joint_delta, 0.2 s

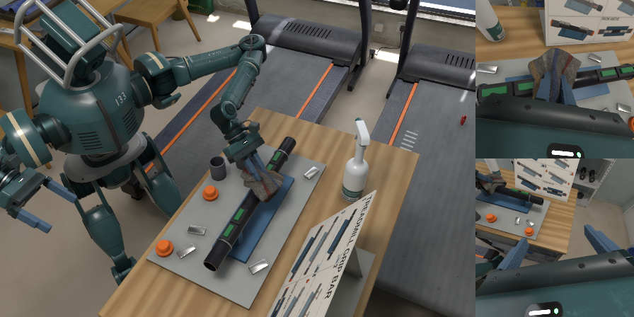R joints 35 65 13 142 -90 85 3, 367 -232 295, 70 46 -54, 68 -66 31, 110. L joints 106 74 -107 133 -132 67 73, 475 284 140, 72 4 -69, 6 -100 0, 16. Torso joints 355. Base. Camera 1138 -219 1082, -58 38 -72, 60 80 -7

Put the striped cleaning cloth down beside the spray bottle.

R505502494500499499502500 L501502499495510500491492 B500500500
